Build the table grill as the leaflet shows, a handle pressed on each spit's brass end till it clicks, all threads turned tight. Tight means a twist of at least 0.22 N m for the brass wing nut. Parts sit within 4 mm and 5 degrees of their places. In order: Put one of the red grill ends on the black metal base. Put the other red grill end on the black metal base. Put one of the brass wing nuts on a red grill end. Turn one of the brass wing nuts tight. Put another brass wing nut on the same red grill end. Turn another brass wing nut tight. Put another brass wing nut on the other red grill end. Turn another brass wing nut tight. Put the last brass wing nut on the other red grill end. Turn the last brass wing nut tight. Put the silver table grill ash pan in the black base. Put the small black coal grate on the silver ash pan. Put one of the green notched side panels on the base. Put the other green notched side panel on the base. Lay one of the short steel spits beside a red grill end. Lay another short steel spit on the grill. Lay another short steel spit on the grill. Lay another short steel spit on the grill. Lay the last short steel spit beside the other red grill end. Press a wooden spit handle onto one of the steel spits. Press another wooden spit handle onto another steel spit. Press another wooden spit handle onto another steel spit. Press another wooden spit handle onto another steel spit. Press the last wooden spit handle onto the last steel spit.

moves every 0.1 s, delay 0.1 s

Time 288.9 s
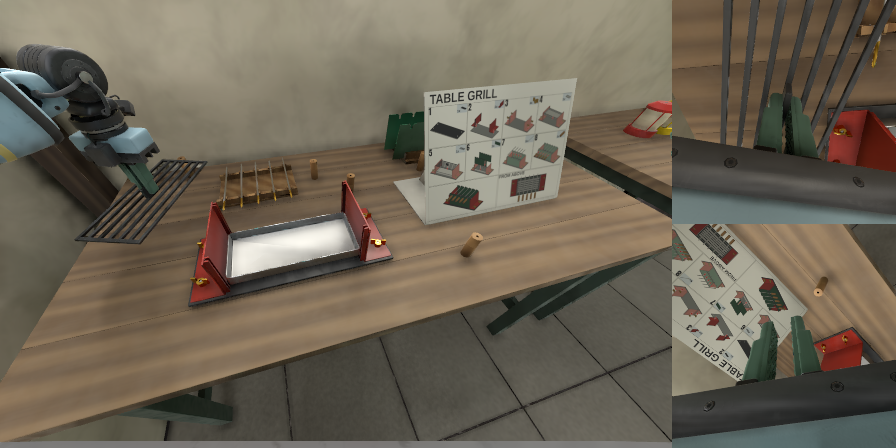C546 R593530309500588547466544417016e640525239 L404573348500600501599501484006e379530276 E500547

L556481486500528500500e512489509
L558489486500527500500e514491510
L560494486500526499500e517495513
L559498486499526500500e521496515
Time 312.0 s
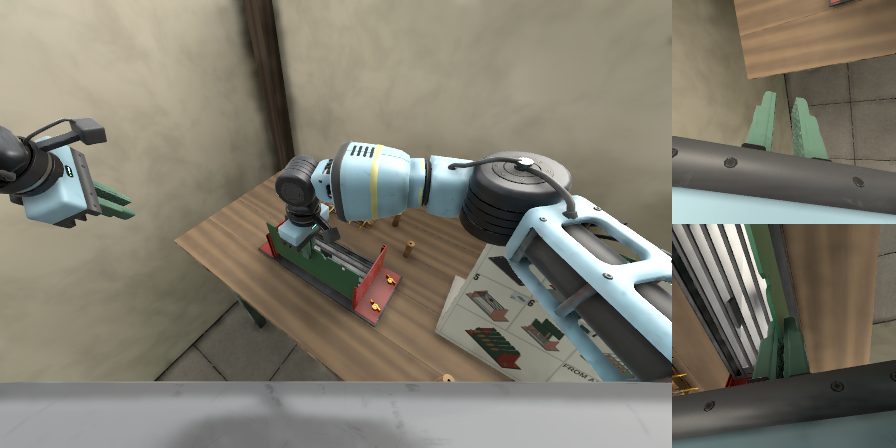C546 R482617332499600499444499417003e555549307 L405570327500588547550540423018e355542245 E500547

R501512501e498506500
R501507501e498503500
R501506501501500500513
hold
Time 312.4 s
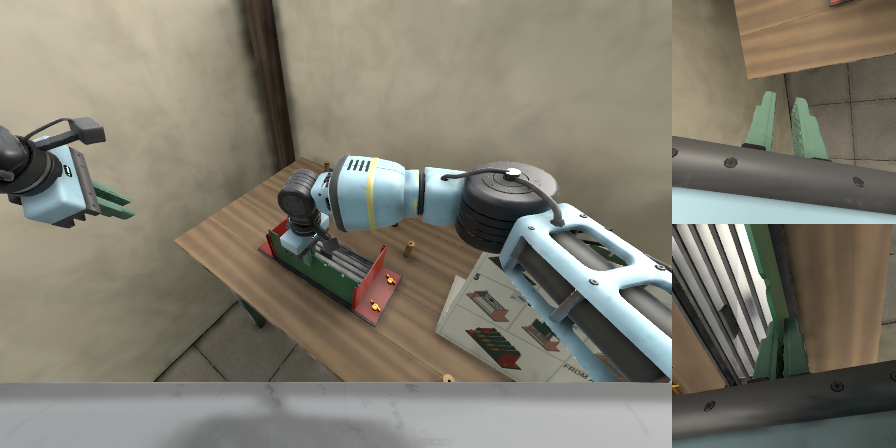C546 R482621332499600500443500418011e554551307 L405569327500588547550541423018e355542245 E500547

R501501500
hold
hold
hold
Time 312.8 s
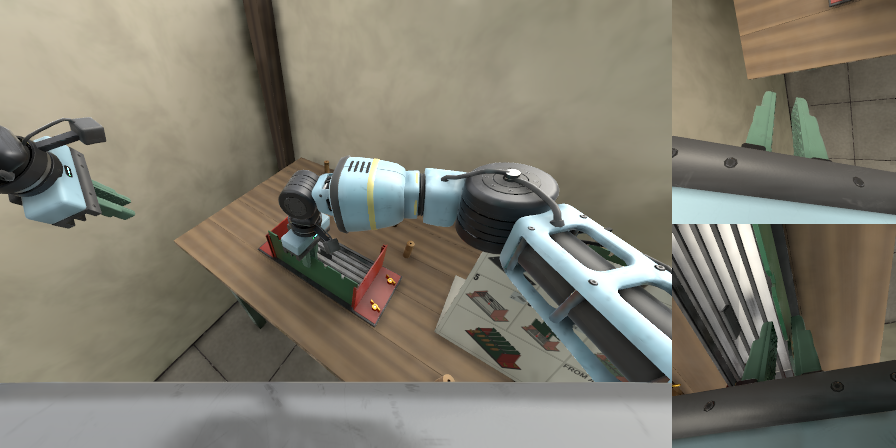C546 R482622332499600500444500417016e554551307 L405569327500588547550540423018e355542245 E500547

hold
R500486500
R501471500
R509462503
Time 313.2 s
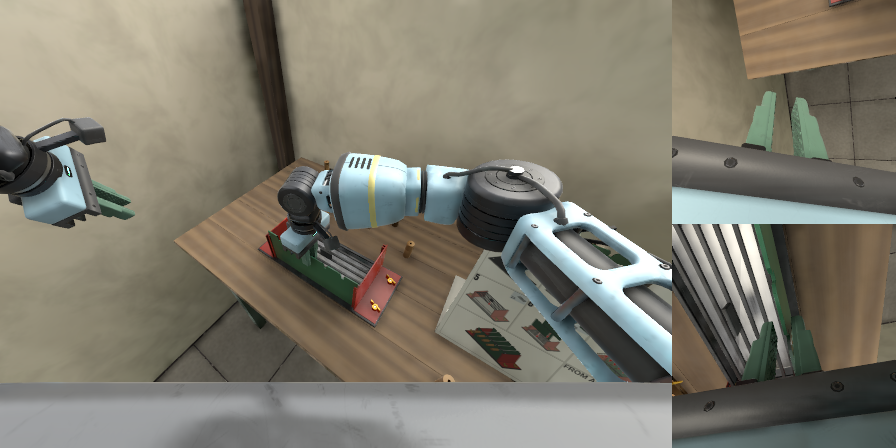C546 R482616332499600500444500417016e555548307 L405569327500588547550540423018e355542245 E500547

R520462506499500500514
R537467512e532479500
R550475516e542482498
R557479518e547487495
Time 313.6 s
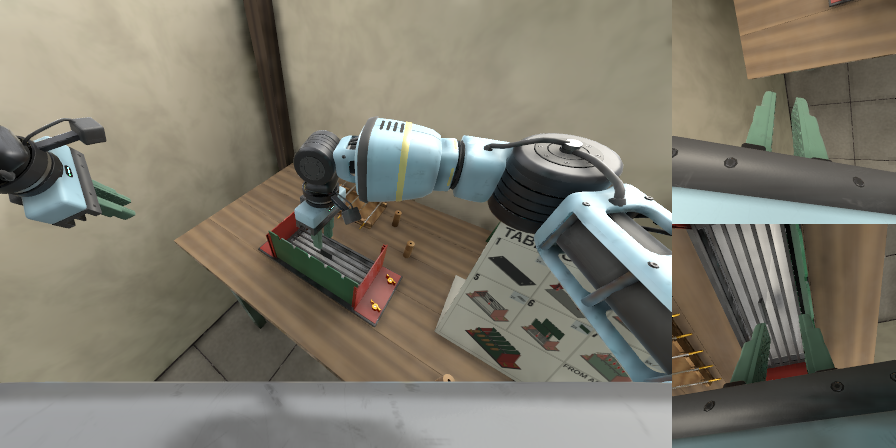C546 R497602337499600500443500418030e568540307 L405569327500588547550540423018e355542245 E500547

R558480518e546490493
R557479518e542490490
R558480518e540491488
R558480518
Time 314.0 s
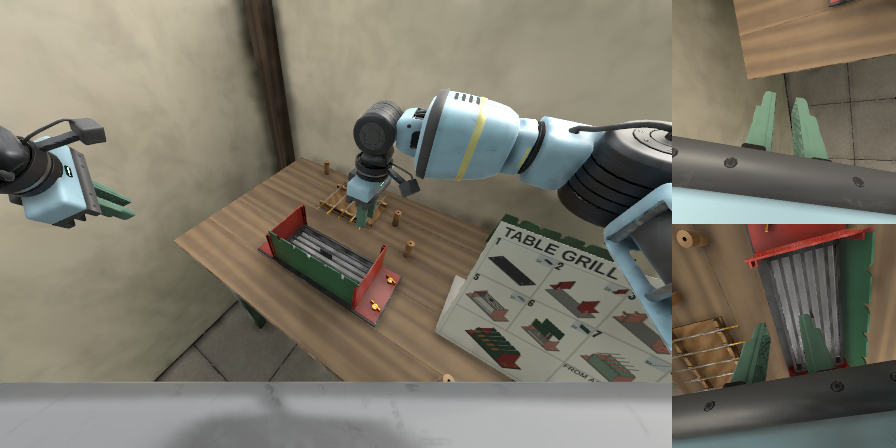C546 R519594344499600500444499417030e583537304 L405569327500588547550541423018e355543246 E500547

R559485516
R560486514501501500500
R562491511e535496482
R562495507e533498481
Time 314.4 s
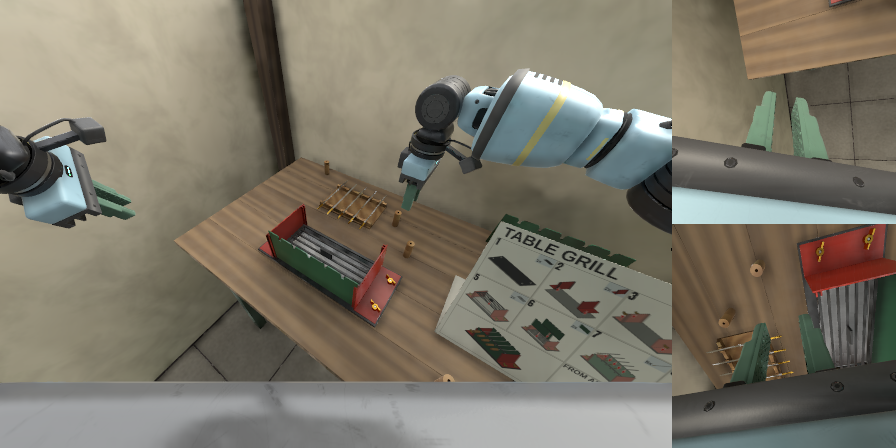C546 R548587351499600500443499418030e603534296 L405569327500588547550540423018e355542245 E500547

R563498505e531501480
R564499505e529502479
R563500505e525502480
R563501504e522504482
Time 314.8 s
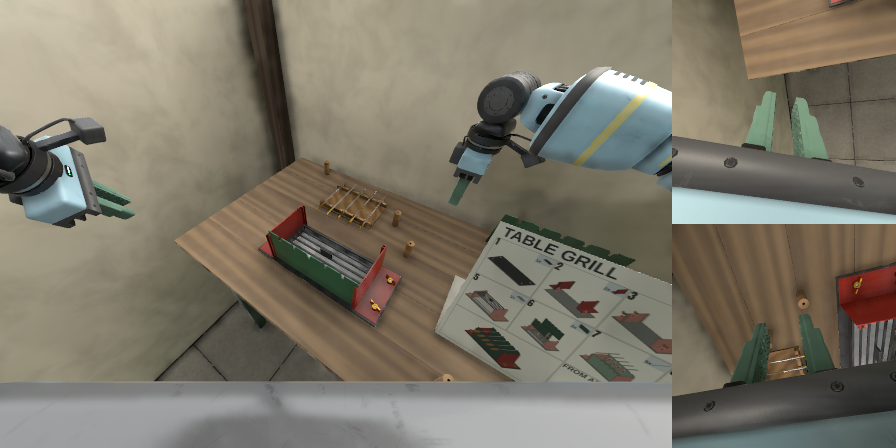C546 R576587354499600500443499418030e616535287 L405570327500588547550540423018e355542245 E500547

R563501504e520503481
R563504501e518504482
R563507499501501499500e517505482
R562513494e517507482
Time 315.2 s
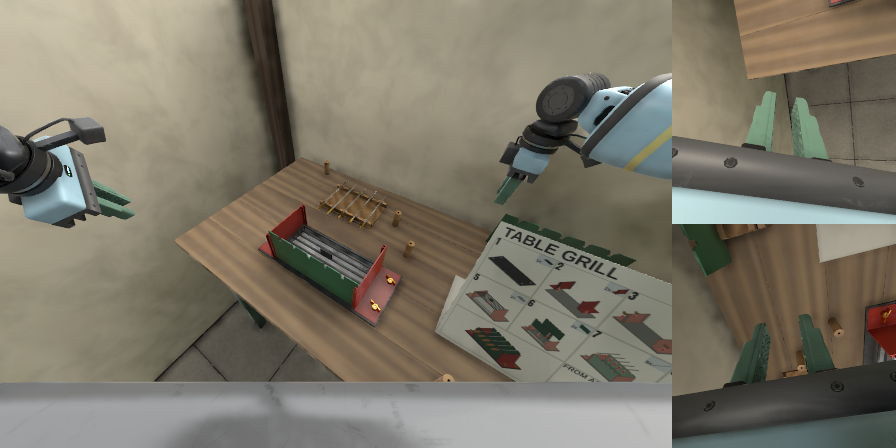C546 R604588354500600500442500418030e624537279 L405569327500588547550541423018e355542245 E500547

R560518490e517508480
R558522487e515510482
R556523486e513510482
R553523485e511509484
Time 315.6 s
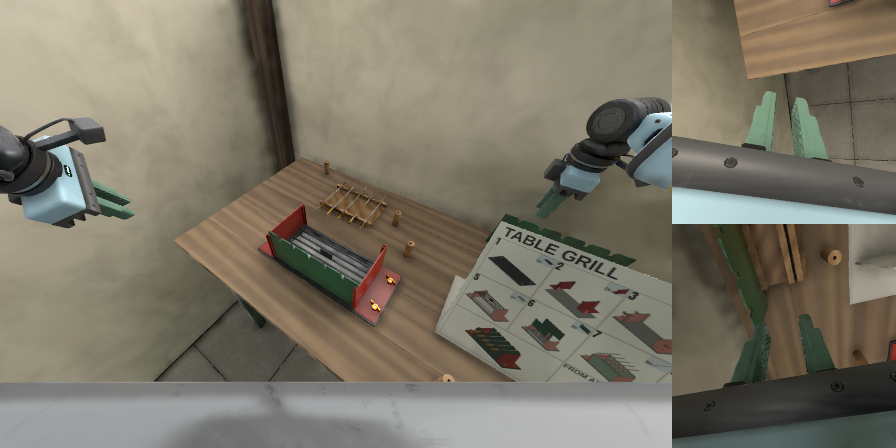C546 R629597349500600500442500418030e630541271 L405569327500588547550541423018e355542245 E500547

R549523485e508509487
R539517489
R527512493
R513507496
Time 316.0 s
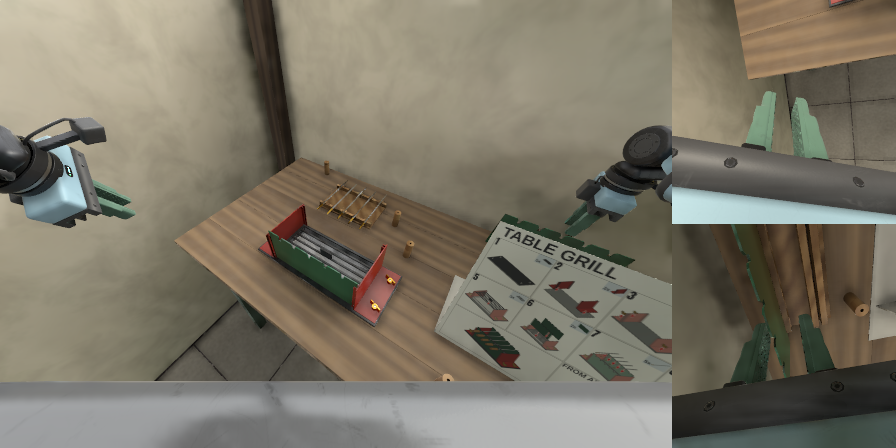C546 R646605344499600499442499418030e633544268 L405570327500588547550540423018e355542246 E500547

hold
hold
hold
hold
R503510506501499500496
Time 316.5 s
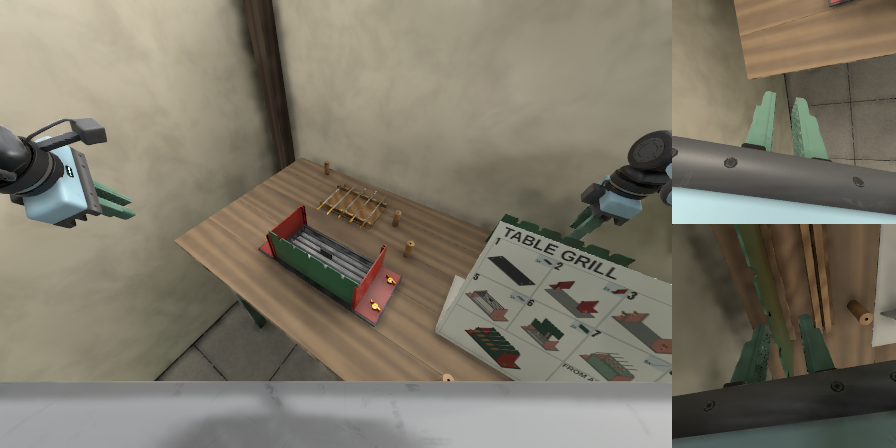C546 R647606344500600500442500418030e633545268 L405570327500588547550540423018e355542246 E500547

R506521511
R505527509500499500500
R502527504
R500525501
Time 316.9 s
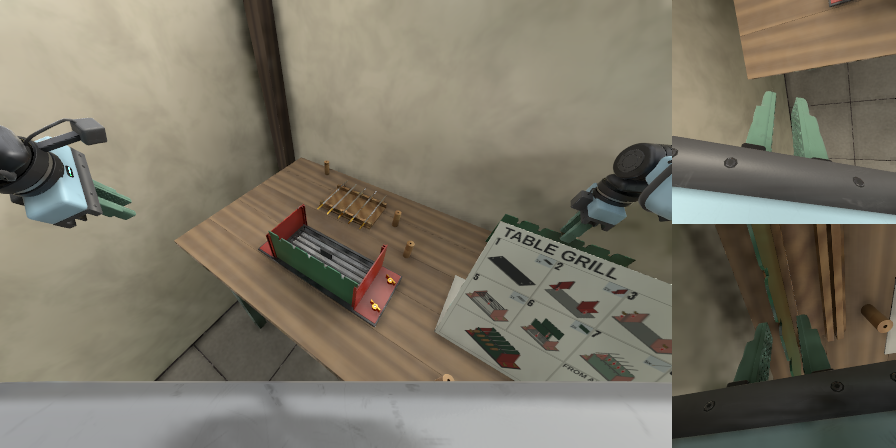C546 R649616347499600500443500418026e629549273 L405570327500588547550540423018e355542245 E500547

R500521500
R500512500
hold
hold
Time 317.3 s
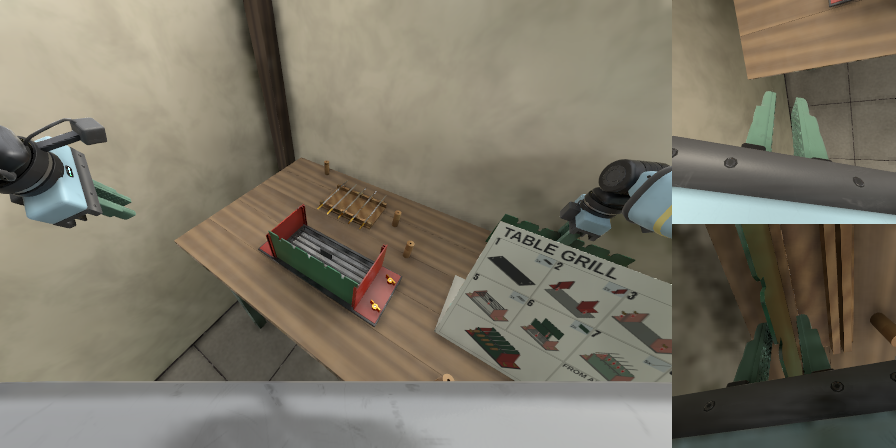C546 R649622347499600500444500417026e629552274 L405570327500588547550540423018e355542246 E500547

R501500500500500499474
hold
hold
hold
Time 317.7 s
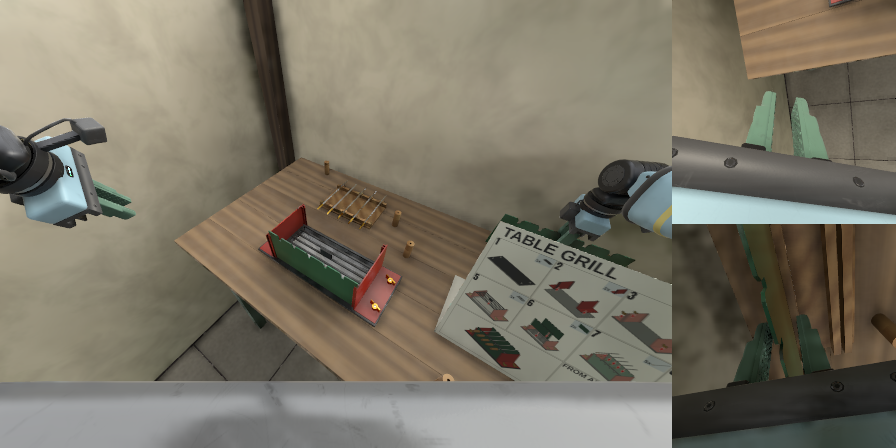C546 R649622347500600500444500417019e629552274 L405570327500588547550540423018e355542246 E500547

hold
hold
hold
hold
R500486500501500500500
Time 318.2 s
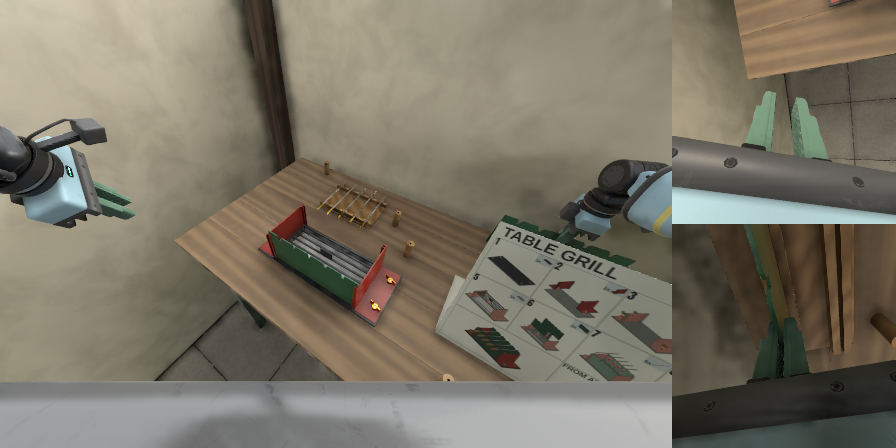C546 R649622347500600500443500418003e629552274 L405570327500588547550540423018e355542246 E500547

R499472501
R496460503e504481497
R488456506e501480501
R472462514e495485508
